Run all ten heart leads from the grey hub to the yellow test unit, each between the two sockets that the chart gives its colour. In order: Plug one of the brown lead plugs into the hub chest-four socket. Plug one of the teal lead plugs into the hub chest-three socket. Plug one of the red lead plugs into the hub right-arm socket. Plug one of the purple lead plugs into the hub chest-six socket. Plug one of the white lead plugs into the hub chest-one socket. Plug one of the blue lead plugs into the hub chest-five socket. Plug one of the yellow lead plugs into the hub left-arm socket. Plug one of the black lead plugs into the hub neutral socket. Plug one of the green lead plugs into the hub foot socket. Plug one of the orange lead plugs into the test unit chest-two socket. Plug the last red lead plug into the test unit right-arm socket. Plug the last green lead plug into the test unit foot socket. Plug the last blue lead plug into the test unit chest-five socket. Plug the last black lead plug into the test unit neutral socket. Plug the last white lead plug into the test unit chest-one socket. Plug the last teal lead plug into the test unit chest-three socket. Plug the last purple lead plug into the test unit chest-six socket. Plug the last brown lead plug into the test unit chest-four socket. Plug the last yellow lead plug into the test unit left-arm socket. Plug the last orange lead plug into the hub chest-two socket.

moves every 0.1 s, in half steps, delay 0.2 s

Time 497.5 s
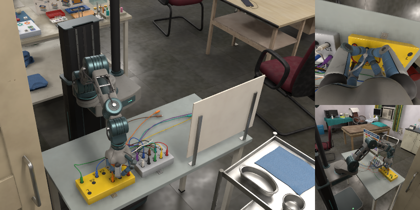C537 R473807531500600500400500500006t500481656i511500655m500506655r489500653e445710590

R497526499
R497530499t500524485
R497524499
hold
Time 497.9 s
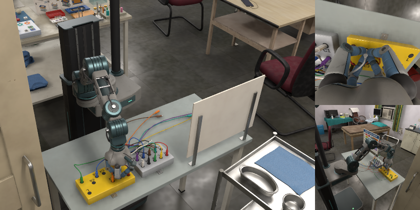C537 R472809530500600499400500500005t500482655i511500655m500506655r489500652e445711589

hold
hold
hold
hold
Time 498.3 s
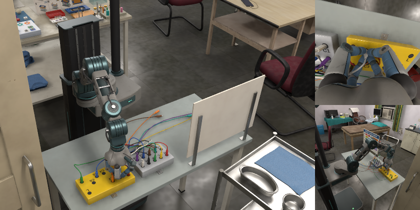C537 R472809530501600499400501500005t500482655i511500655m500506655r489500652e445711589

hold
hold
hold
R502512499t500523486i466500473m500465470r528500479
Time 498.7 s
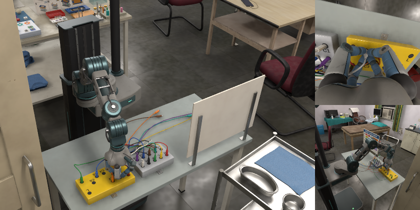C537 R472809530501600499400501500005t500482655i511500655m500506655r489500652e445711589

R506502500t500517492i476500483m500476482r520500488
R509498501t500506499i495500496m500498496r503500499
R511494500t500493502i513500502m500518501r487500504
R508484499t500487502i519500502m500525502r480500505
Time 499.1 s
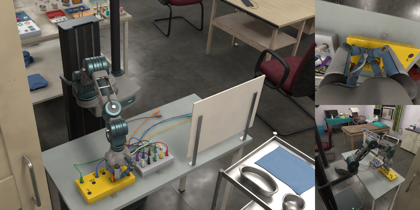C537 R473809530500600500400500500006t500482655i511500655m500507656r488500653e445711589

R504470500496500500500t500485502i521500503m500527502r479500504
R499458503490500497500t500492501i511500502m500521501r488500502
R499448503484500498500t500499500i504500500m500514500r497500500
R501438502477500496500m500507500
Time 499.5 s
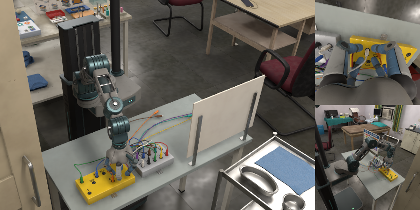C537 R474804530500600498400500500043t500469658i529500657m500531657r469500658e445710590

R501432502474500495500m500501500r502500500
R499430503474500493500m500493500
R503434507476498494500t500492500i508500500m500499500r493500500
R521452533483490496500r492500500e476478554
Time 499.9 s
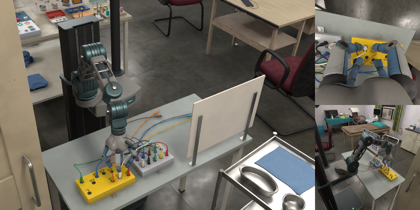C537 R474791530504598482400504500052t500469658i531500657m500540657r469500658e441702600

R545472562490478497500i507500500
R564488589491466499500t500497500r496500500
R577496605489458498500
R582500612489454498500
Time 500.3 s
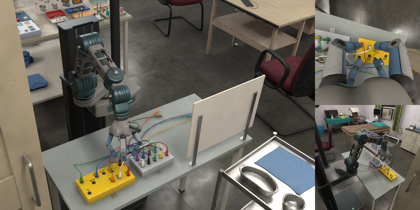C537 R480782539510595471401507489058t500461658i539500657m500539657r462500658e436696612

R580500613488452496500
R581502610488450496500
R581504610488448496500
R580504608490446497500
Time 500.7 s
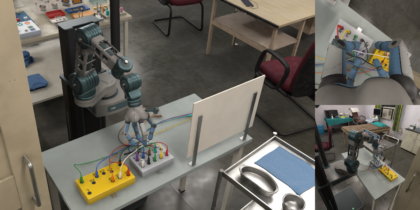C537 R498782562522592467411505456060t500460658i539500657m500539657r460500658e434692624

R578506607490446497500
R578508607493444498500
R580508606493444498500
R579510605496444500500
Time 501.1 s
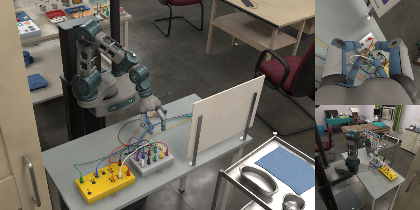C537 R515783584536589471434502425060t500460658i539500657m500539657r460500658e433691629

R579510605496446500500
R579510605498446501500
R579512605499444503500
R579516605499444503500e572516502
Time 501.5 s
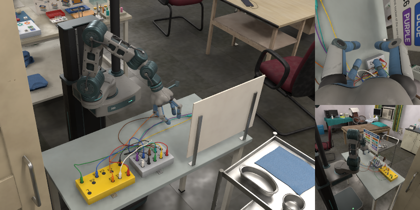C537 R532785607545588483469498405060t500460658i539500657m500539657r460500658e440691629

R581518606500446504500
R580520606500448504500
R584522607500448504500
R581528606500452506500
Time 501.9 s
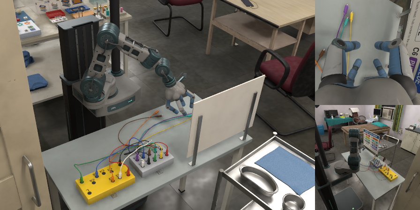C537 R549788629545589501508497400060t500460658i539500657m500539657r460500658e455694629

R580532606502454506500
R578544603501460504500
R575552593503468503500
R552556568503482501500
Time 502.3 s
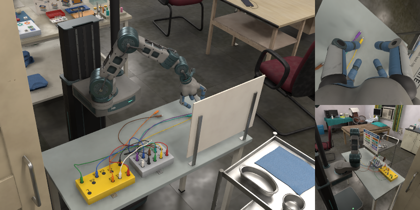C537 R566795652538591516542498409060t500460658i539500657m500539657r460500658e476699632

R530550538503494501500e544536515
R512532515502500499500e520522507
R503514503
hold
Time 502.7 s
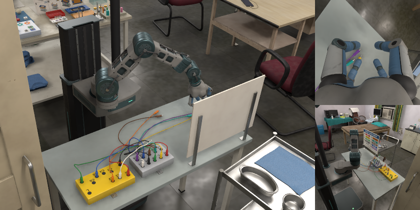C537 R576805665534592521553500415060t500460658i539500657m500539657r460500658e493707637

hold
hold
R500500500
hold
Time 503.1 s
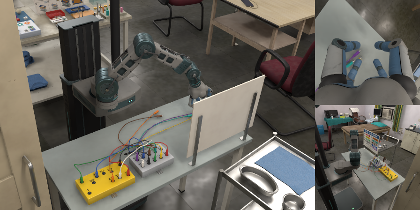C537 R576806665534591521552500415060t500460658i539500657m500539657r460500658e494708638

R500512500
R500536500
R500548500
R500540500
R499524498
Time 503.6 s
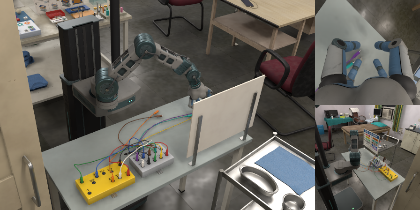C537 R576810665534591521552500415060t500460658i539500657m500539657r460500658e496709638

R497514499
R504506494
R513502484
R520502475
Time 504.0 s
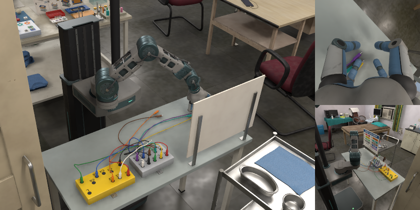C537 R576816665534591521552500415060t500460658i539500657m500539657r460500658e498712638

R523502470
R509500486
R492498512r499500500
R474498533
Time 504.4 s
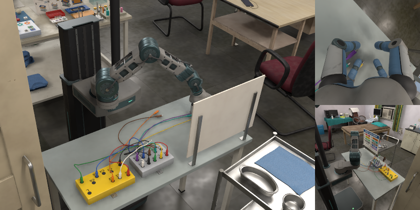C537 R579816660534592521552500415060t500460658i539500657m500539657r461500657e500713636

R468500540
R469502537
R474500533
R483494522t500506500i495500500m500496500r505500500
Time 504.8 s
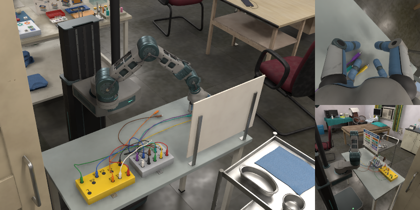C537 R576816665534591521552500415060t500460658i539500657m500539657r461500657e498712639

R494484507
R496466495t500513499i488500500m500489500r512500500
R490448491t500511499i488500500m500489500r512500500
R486452491t500505500i493500500m500490500r506500500
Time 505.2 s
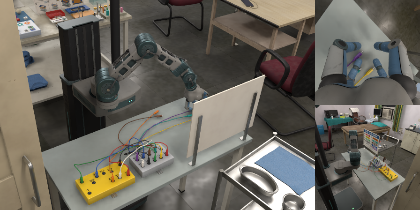C537 R572815670535591521552500415053t500465658i536500657m500537657r464500657e496710641

R492474495t500503500i495500500m500495500r505500500
Ri497500499m500498499r503500499
Rt500508497i488500495m500490495r512500495
R500500500t500503499i495500498m500495498r505500498
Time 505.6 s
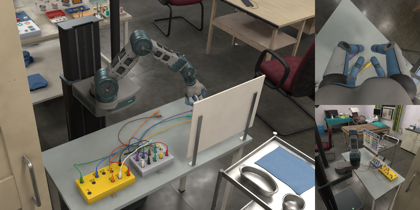C537 R570806668535591521552500415033t500474657i526500657m500526657r474500657e491705639

Rt500507497i489500495m500488495r511500495
Rt500499500i502500501m500502501r498500501
R500496500499498498500t500496502i506500503m500507503r494500503
R494480496500494489500m500508504
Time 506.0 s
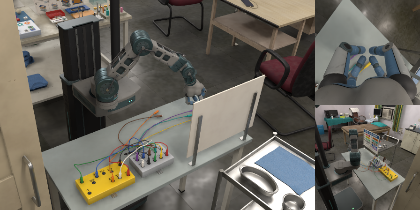C537 R570806668534591521552500415020t500480655i518500654m500518654r482500654e491705639

R488464490498486477500
R474458478495480465500
R464466467492476458500
R456480457488474458500
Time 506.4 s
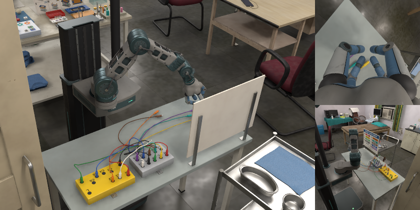C537 R569802667541589522556495417029t500476657i523500657m500524657r477500657e486703638

R452496452483474457500e428494481
R448514447478474459500
R445528446477474464500
R457536456481480473500
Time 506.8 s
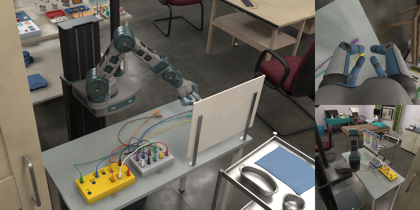C537 R561798659561575524565470430029t500476657i524500657m500524657r476500657e470699634

R471538470487488483500
R484526487493496492500
R493512494497498497500
hold
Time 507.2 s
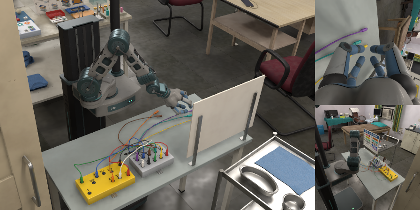C537 R552804650572565524565448445029t500476657i524500657m500524657r476500657e466702630

hold
hold
R512508510
R524518519
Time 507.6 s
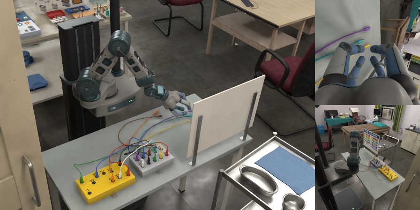C537 R552805650573564524565446447029t500476657i524500657m500524657r476500657e467702630

R532532528
R533540530
R523542521
R514536509500500500500
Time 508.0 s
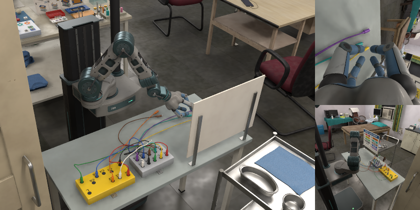C537 R556809653573564524565446447029t500476657i524500657m500524657r476500657e473705632

R503526503
R501518502
R501512502
R500506500t500504500i496500500m500496500r504500500
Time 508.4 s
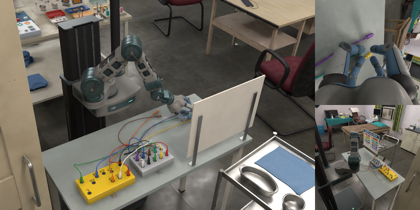C537 R559817656573564524565446447029t500476657i524500657m500524657r476500657e481710634

R499506498
R499508498t500504501r503500501
R500508500t500504501i496500501m500496501r503500501
Ri496500500m500496500r498500500
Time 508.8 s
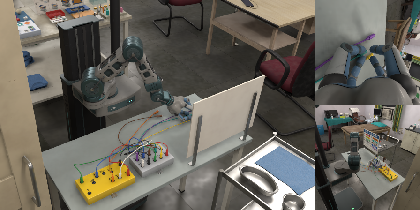C537 R559818656573564524565446447023t500480657i521500657m500522657r480500657e482711634

R500508500t500501500i499500500m500499500r499500500
Rt500502498i497500498m500497498r504500498
hold
hold
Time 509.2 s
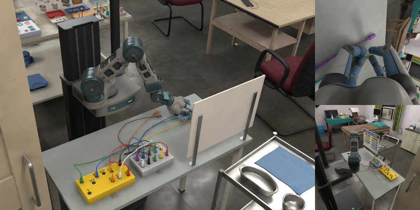C537 R560818656573564524565446447016t500483658i517500657m500518657r481500656e482712634

hold
R498502501
R498498501
R498490501
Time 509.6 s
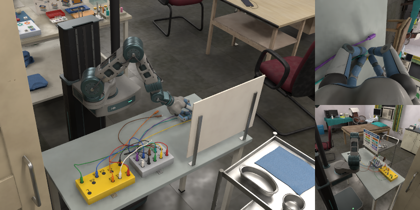C537 R560818656573564524565446447014t500483657i515500656m500516656r482500656e482712634

R498480501
R500470500
R500466500
R500476500
